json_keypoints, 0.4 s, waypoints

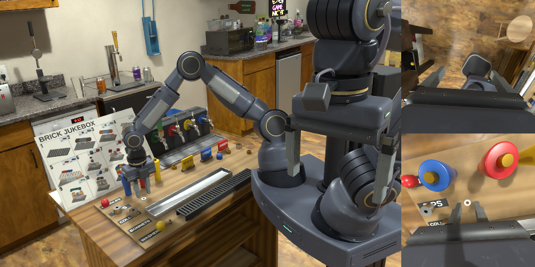R 509 -365 43, 0 0 -100, -97 -26 0, 31. L 331 370 428, 0 0 -100, 42 -91 0, 110. Base. Camera 631 677 674, -31 -87 -38, -93 36 -8
{"right": {"points": [509.3, -365.2, 163.4, 533.6, -358.8, 43.4, 484.6, -371.8, 43.5]}, "left": {"points": [331.2, 370.6, 548.5, 358.4, 311.3, 428.6, 303.3, 429.0, 428.3]}, "base": [0.0, 0.0, 0.000]}

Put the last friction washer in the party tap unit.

{"right": {"points": [509.7, -365.2, 145.7, 534.2, -358.8, 25.7, 485.2, -371.8, 25.7]}, "left": {"points": [331.2, 369.9, 548.3, 358.4, 310.6, 428.4, 303.3, 428.4, 428.2]}, "base": [0.0, -0.1, 0.001]}
